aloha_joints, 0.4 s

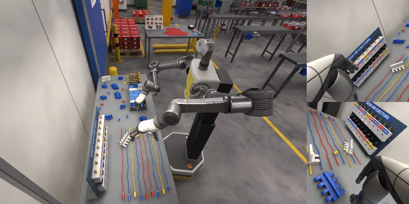R joints 57 35 -78 125 31 -66 55, 498 59 109, 0 1 -100, 64 77 1, 17, tips 15 27 134, 16 74 136, 7 47 80, -11 43 71. L joints 49 140 -54 132 114 -36 15, 405 540 403, 0 0 -100, -100 0 0, 104, tips 9 10 133, 25 -112 135, 6 -113 135, -11 -113 131. Torso joints 817. Base. Camera 364 990 1066, 2 -74 -68, -100 -8 5
[0.849, 2.444, -0.941, 2.304, 1.984, -0.626, 0.266, 1.00, 0.009, 0.010, 0.133, 0.025, -0.112, 0.135, 0.006, -0.113, 0.135, -0.011, -0.113, 0.131, 1.001, 0.610, -1.366, 2.173, 0.549, -1.160, 0.965, 0.16, 0.015, 0.027, 0.134, 0.016, 0.074, 0.136, 0.007, 0.047, 0.080, -0.011, 0.043, 0.071, 0.817, 0.000, 0.000, 0.000]

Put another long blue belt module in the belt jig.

[0.849, 2.444, -0.939, 2.305, 1.983, -0.626, 0.268, 1.00, 0.009, 0.010, 0.133, 0.025, -0.112, 0.135, 0.006, -0.113, 0.135, -0.011, -0.113, 0.131, 0.939, 0.421, -1.392, 2.167, 0.358, -1.479, 1.273, 0.16, 0.015, 0.027, 0.134, 0.017, 0.073, 0.136, 0.007, 0.047, 0.080, -0.011, 0.043, 0.071, 0.817, 0.000, 0.000, 0.000]
